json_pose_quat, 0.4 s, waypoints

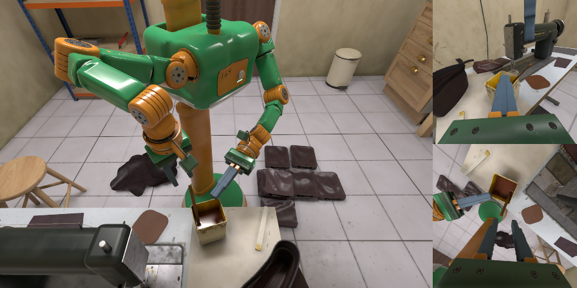R 258 -319 217, -4 13 -99, -19 -97 -12, 30. L 311 -259 135, 14 -97 -20, -99 -15 1, 0. Camera 554 -475 647, -52 48 -71, 70 72 -3
{"right": {"position": [0.258, -0.319, 0.217], "rotation": [0.064, -0.993, 0.094, 0.028], "gripper": 0.030}, "left": {"position": [0.311, -0.259, 0.135], "rotation": [0.417, 0.589, -0.503, 0.476], "gripper": 0.000}}

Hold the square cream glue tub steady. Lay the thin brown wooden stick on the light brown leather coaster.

{"right": {"position": [0.278, -0.310, 0.184], "rotation": [0.049, -0.958, 0.231, 0.165]}, "left": {"position": [0.312, -0.258, 0.135], "rotation": [0.416, 0.590, -0.503, 0.475]}}
